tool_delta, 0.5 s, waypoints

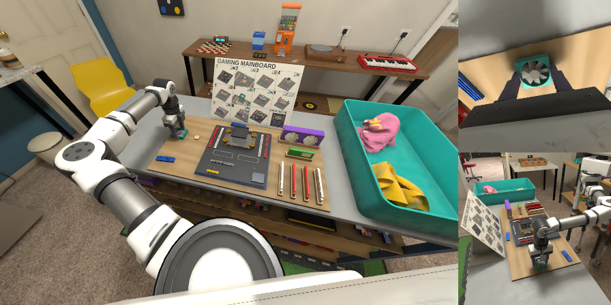R -244 516 553, 0 100 0, 24 0 97, 59. Base. Camera 1369, 0 77 63, 100 0 0

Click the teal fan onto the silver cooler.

R481505460500500502490 B500500500
